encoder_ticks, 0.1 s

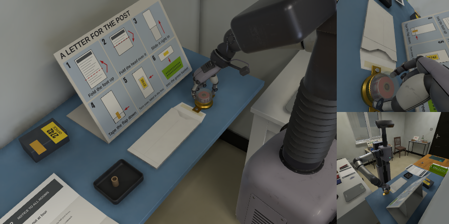R joints 106 71 56 91 130 48 117, 489 -268 39, 0 0 -100, 46 89 0, 33, tips 13 8 105, 13 69 105, 6 38 52, -9 36 47. Torso joints 762. Base. Camera -76 388 846, 52 -46 -72, -69 -72 -4
3255,2855,2680,3085,3524,2597,3377,33,13,8,105,13,69,105,6,38,52,-9,36,47,762,0,0,2048

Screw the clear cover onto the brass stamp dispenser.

3252,2851,2684,3079,3533,2610,3357,31,13,7,105,13,69,105,6,38,53,-9,36,47,762,0,0,2048
